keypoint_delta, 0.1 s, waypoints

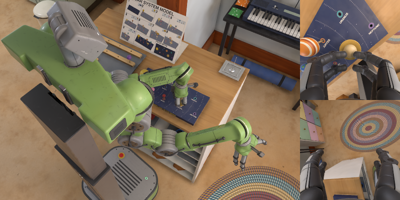R 398 1184 440, 42 91 -3, -68 29 -67, 126, tips 18 -74 147, 18 74 147, -18 74 147, -18 -74 147. L 112 1315 793, -4 100 -1, 17 0 -99, 12, tips 19 14 130, 18 -14 130, -18 -14 130, -18 14 131. Base. Camera 2260, -3 85 52, 100 3 0

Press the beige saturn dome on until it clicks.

R500500500499500503502500500 L500512500495499495493499504t500501502i500500501m500499500r500501500 B500500500
